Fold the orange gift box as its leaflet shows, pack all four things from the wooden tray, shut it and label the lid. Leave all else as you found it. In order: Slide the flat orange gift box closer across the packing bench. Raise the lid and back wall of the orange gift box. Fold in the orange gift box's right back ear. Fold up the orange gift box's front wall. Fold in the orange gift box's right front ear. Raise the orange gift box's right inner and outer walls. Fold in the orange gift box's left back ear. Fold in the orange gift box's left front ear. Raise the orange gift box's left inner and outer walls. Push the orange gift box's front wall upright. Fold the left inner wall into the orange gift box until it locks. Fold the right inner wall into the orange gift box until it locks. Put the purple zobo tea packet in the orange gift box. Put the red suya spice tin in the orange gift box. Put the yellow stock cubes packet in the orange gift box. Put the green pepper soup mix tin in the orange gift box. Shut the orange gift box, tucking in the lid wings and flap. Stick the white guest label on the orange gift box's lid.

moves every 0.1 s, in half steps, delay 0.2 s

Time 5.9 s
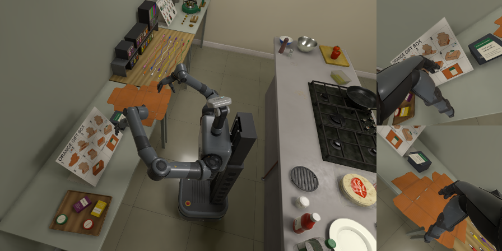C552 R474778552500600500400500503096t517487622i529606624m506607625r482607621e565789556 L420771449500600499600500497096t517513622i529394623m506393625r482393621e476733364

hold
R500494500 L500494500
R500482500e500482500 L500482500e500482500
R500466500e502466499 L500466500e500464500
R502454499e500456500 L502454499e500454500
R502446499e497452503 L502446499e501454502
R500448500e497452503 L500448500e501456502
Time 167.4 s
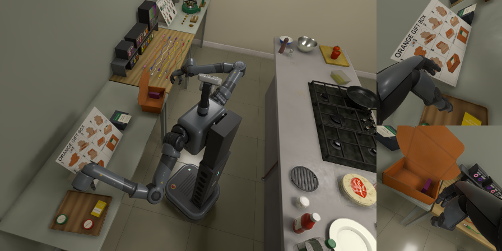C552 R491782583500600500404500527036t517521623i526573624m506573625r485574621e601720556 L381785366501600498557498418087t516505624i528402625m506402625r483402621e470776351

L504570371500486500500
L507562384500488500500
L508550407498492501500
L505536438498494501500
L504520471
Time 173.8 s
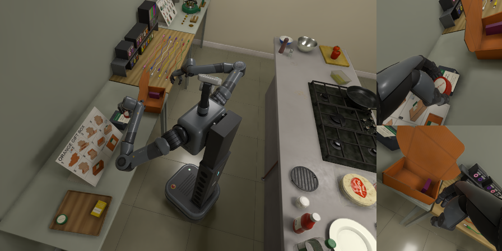C552 R491782583500600500404500528036t517521623i526573624m506573625r485574621e601721555 L413779495500600499564499423046t516487624i526426625m506424625r485431621e426770394

L592542584500494500500
L589546587501488502500
L582548591503484500500i500505500
L564542598502478499500
L545534606500472500500
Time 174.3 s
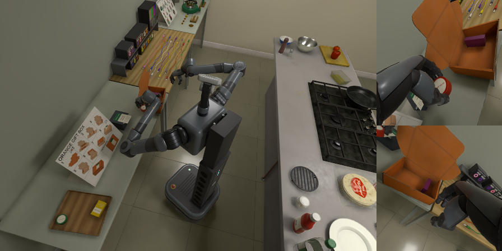C552 R491782583500600500404500528036t517521623i526573624m506573625r485574621e601720555 L438789519500600499568500426046t516487624i526426625m506424625r485431621e427776421

L521522611500468500500
L502512611502468499500e544472604
L494506595502474499500e538466586
L491502570502480499500e527462563
L493500538502488499500e513474534
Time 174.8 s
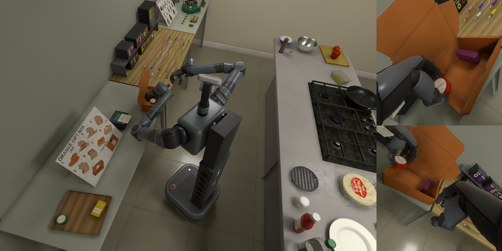C552 R491782583500600500404500528036t517521623i526573624m506573625r485574621e601720555 L449797548500600499584499446046t517487624i526425625m506423625r485431621e438775452

hold
hold
hold
L499498498501500502500
hold
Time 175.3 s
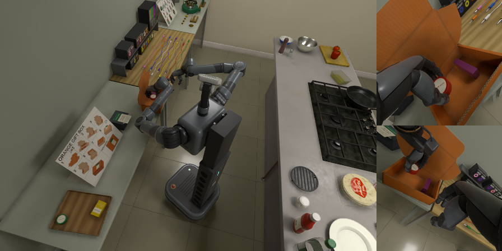C552 R491782583500600500404500527036t517521623i526573624m506573625r485574621e601721555 L448797558500600500589499455046t517487624i526425625m506423625r485431621e442769461

L499512498e497498500
L499534498e491496492
L497556497e491502489
L498572494500498500500e500518487
L500574494e505524488
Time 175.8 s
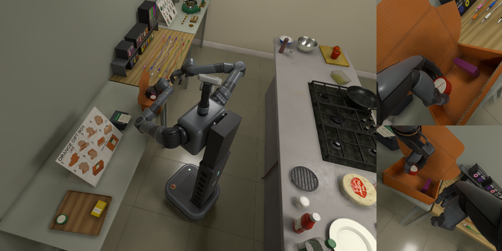C552 R491782583500600500404500527036t517521623i526573624m506573625r485574621e601720555 L447802558500600500589500455046t517487624i526425625m506423625r485431621e441769460

L502566496
L500550497
L500536497
L500522500
hold
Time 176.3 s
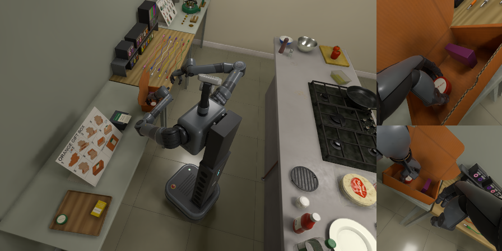C552 R491782583500600500404500527036t517521623i526573624m506573625r485574621e601720555 L447819557500600500589500455046t517487624i526425625m506423625r485431621e443775457

hold
L500508500499500498500
hold
R503500513500502500500 L500506497
R513500537500506500500 L499500496
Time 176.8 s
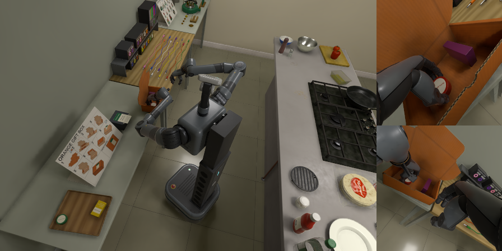C552 R491782583500600500404500527036t517521623i526573624m506573625r485574621e601720555 L447820557500600500589501455046t516487624i526426625m506424624r485431621e443775457

R523500562500512500500 L497498490
R532500581500514500500 L494500484
R535500591500516500500 L494500484
R536500595500518500500 L497502490
R533500585502516499500 L497504497
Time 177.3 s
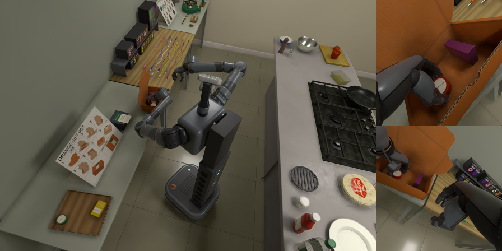C552 R497782597500600500407500536036t517521623i526573624m506573625r485574621e602720555 L447820554500600500589500455046t517487624i526425625m506424624r485431621e441776455

R527500569502514499500
R517500545500510500500
R506500519
hold
hold
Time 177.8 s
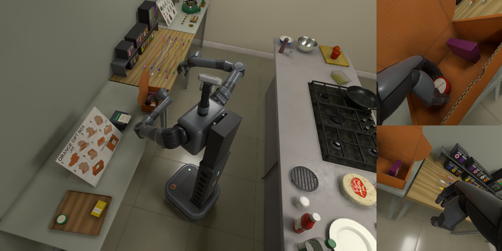C552 R504782615500600499412500547036t517521623i526573624m506573625r485574621e601723557 L446820554500600500589500455046t517487624i526425625m506424624r485431621e441776454

hold
R500500500
hold
R498500501
hold
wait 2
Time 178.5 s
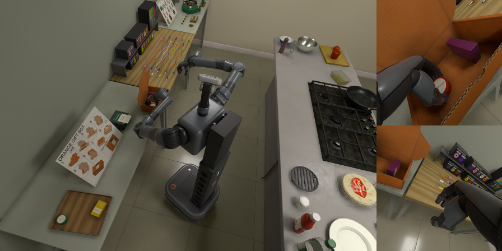C552 R504782616500600500412500547036t517521623i526573624m506573625r485574621e600723557 L446820554500600500589500455046t517487624i526425625m506424624r485431621e441776454

Lt500494500i500503500m500503500
Lt500501500i500501500m500501500
Li500499500m500499500r500499500
Lt500501500i500498500m500498500r500498500
Lt500501500i500497500m500497500r500497500
Lt500502500i500497500m500497500r500497500
Lt500507500i501489500m500492500r499488500
Lt500511500i501485500m500488500r499485501
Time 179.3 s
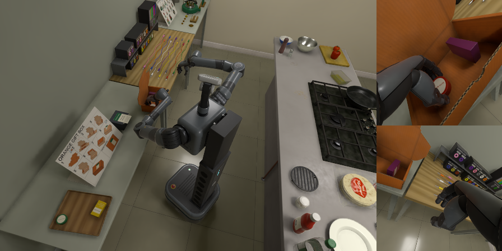C552 R504782616500600500412500547036t517521623i526573624m506573625r485574621e600724557 L446820554500600500589500455052t516490624i526423625m506421625r485428621e441776454

Lt500515500i502483499m500484500r498482501
Lt501516498i501487500m500483500r498480500
Lt501512498i501487498m500485500r498483499
Li501492498r499490499
Lr499494500
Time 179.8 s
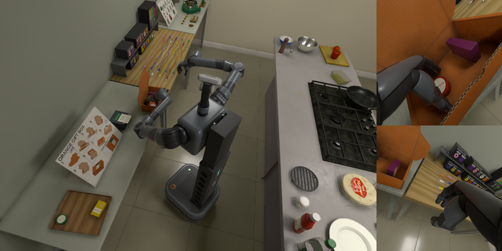C552 R504782616500600500412500547036t517521623i526573624m506573625r485574621e600724557 L446820554500600500589500455093t517509623i528400625m506400625r483402622e441776455

hold
Lr500498500
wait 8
Lr500499500
hold
hold
L500496500
L500486500
L502470499
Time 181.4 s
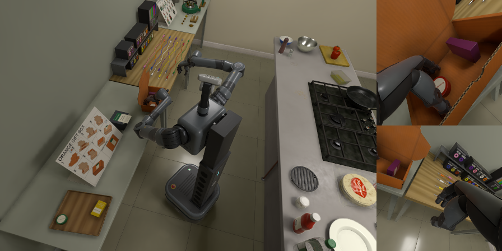C552 R504782616500600500412500547036t517521623i526573624m506573625r485574621e600724557 L446820554500600500589500455096t517513622i529398625m506393625r482393621e441776455

L502450499
L500430500e488472508
L500414500e486466512
L500418494e488472508
L503438485500500497500e487484498
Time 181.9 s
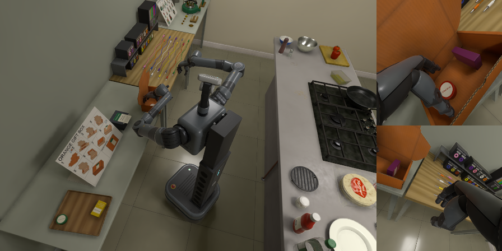C552 R504782616500600500412500547036t517521623i526573624m506573625r485574621e600723557 L446808554500600500590500455096t517513622i529398625m506393625r482393621e439773456

L504462468500500494500
L504486446499500493500
L508502420501500489500
L512510393501502486500
L512514375501502483500
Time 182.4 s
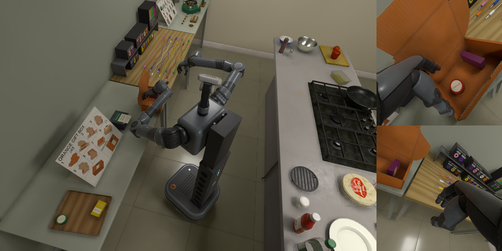C552 R504782616500600499412500547036t517521623i526573624m506573625r485574621e600724557 L447796545504600501589496455096t517513622i529398625m506393625r482393621e435770452

L513518366500500482500e485542377
L504518368499500480500e491530372
L485516377497498481500e498518371
L457516384494496481500
L431514391490494479500
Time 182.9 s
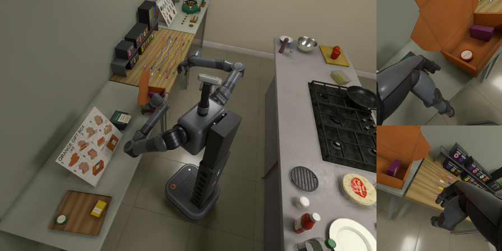C552 R504782616500600500412500547036t517521623i526573624m506573625r485574621e600724557 L449800508522597502587481455096t517513622i529398625m506393625r482393621e430782415

L408510400487492482500
L394504414485488489500
L397500419485486494500
L412498415487484498500
L428496399487484500500
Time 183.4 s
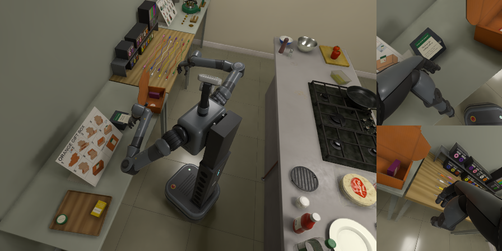C552 R503782616500600500412500547036t517521623i526573624m506573625r485574621e600724557 L427802484535594496587466465096t517513622i529397625m506393625r482393621e432779391

L442496379486484502500
L453496367487484503500
L462496362488484505500
L469498358488484505500
L475500359490482506500
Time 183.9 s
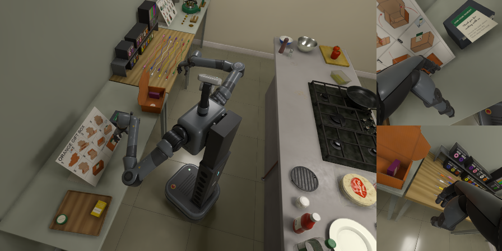C552 R503782616500600500412500547036t517521623i526573624m506573625r485574621e600724557 L410801452536593491591463482096t517513622i529397625m506393625r482393621e440771370

L474502357491478508500
L466504358489472509500
L459508359489464512500
L453512361489454515500
L452514360489442517500
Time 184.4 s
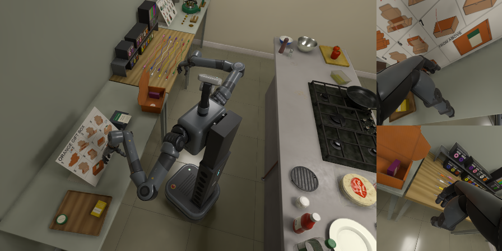C552 R504782616500600500412500547036t517521623i526573624m506573625r485574621e600724557 L401802414532594491595469506096t517513622i529397625m506393625r482393621e462769351

L455514360490432522500e542506488
L466514358491426523500e540508492
L479514355494422524500e541514496
L492514357494424524500
L500514364495428522500
